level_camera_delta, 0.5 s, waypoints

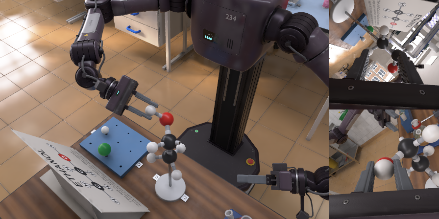R -56 600 572, 87 32 -36, -48 55 -68, 29. L 198 701 402, -93 28 23, -36 -82 -46, 47. Base. Camera 1653, -2 72 69, 100 3 0

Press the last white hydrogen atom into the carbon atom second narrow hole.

R501501499500500501519 L500501500499500499500 B500500500
